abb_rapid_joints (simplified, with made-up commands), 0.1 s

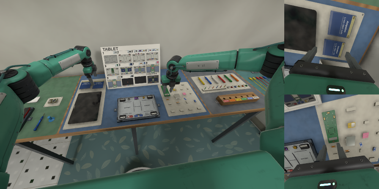R joints 102 43 -119 96 -82 68 50, 612 -257 54, 0 1 -100, 0 -100 -1, 34. L joints 88 22 -99 44 96 -82 -68, 796 258 65, -1 0 -100, 100 -1 -1, 98. Torso joints 591. Base. Camera 132 -11 573, 67 -10 -74, -14 -99 0
T_ROB_R: MoveAbsJ [102.1,42.7,-119.3,96.0,-82.4,67.9,49.7], v10, fine, tool0;
T_ROB_R: g_MoveTo 34.4;
T_ROB_L: MoveAbsJ [88.0,21.5,-99.3,44.1,96.0,-82.0,-68.2], v10, fine, tool0;
T_ROB_L: g_MoveTo 98.0;
Set_torso [591.1];
Set_base [0.0,0.0,0.0];

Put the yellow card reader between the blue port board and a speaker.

T_ROB_R: MoveAbsJ [100.6,44.3,-119.3,89.4,-81.4,68.0,41.7], v400, fine, tool0;
Set_base [0.0,0.2,0.0];
